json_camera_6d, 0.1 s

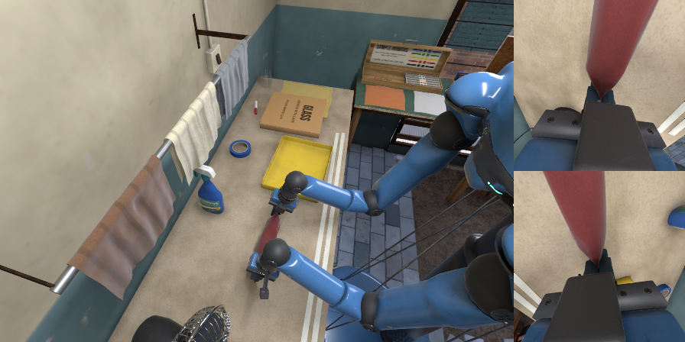R 74 166 1088, -26 58 77, -92 -38 -2, 7. L -3 355 922, -25 58 77, 92 38 2, 7. Base. Camera 1845, -1 -66 -75
{"right": {"position": [0.074, 0.166, 1.088], "rotation": [-0.288, 0.719, -0.632, -0.923, -0.385, -0.018], "gripper": 0.007}, "left": {"position": [-0.003, 0.355, 0.922], "rotation": [0.286, -0.718, 0.635, 0.924, 0.382, 0.016], "gripper": 0.007}, "base": [0.000, 0.000, 0.000]}

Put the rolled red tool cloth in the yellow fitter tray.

{"right": {"position": [0.074, 0.166, 1.089], "rotation": [-0.288, 0.719, -0.633, -0.923, -0.385, -0.018], "gripper": 0.005}, "left": {"position": [-0.003, 0.355, 0.922], "rotation": [0.286, -0.718, 0.635, 0.924, 0.383, 0.017], "gripper": 0.004}, "base": [0.000, -0.004, 0.000]}
